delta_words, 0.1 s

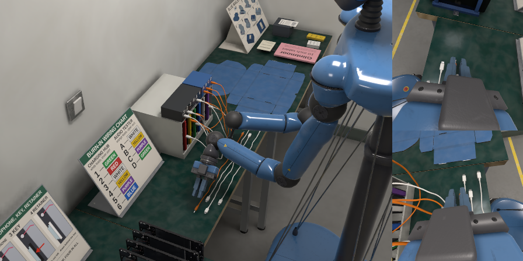R 204 1322 1729, 26 65 72, 94 0 -34, 13. L -4 1323 1283, -32 64 -70, -91 0 42, 12. Base. Camera 1395, 0 62 79, 100 1 0

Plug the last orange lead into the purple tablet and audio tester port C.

R down 2 L down 4
